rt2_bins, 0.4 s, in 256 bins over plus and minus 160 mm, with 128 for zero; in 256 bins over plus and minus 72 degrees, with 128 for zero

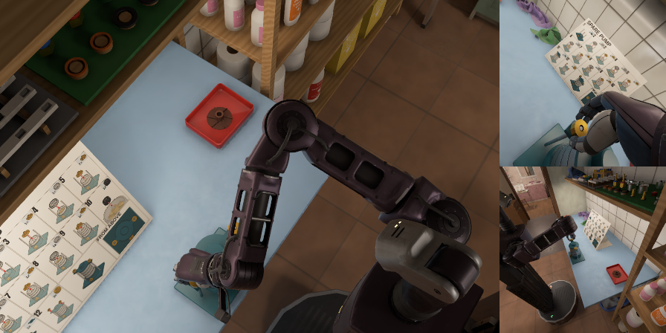R 392 134 170, 0 0 -100, 96 28 0, 25, tips 12 20 105, 20 57 105, 5 58 106, -8 35 47, -19 35 43. Base. Camera 160 277 1305, 24 -33 -91, -81 -59 1

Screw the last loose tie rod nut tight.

0 127 127 127 128 129 205 157 129 127 128 128 129 128 128 130 128 128 126 130 128 127 130 128 128 128
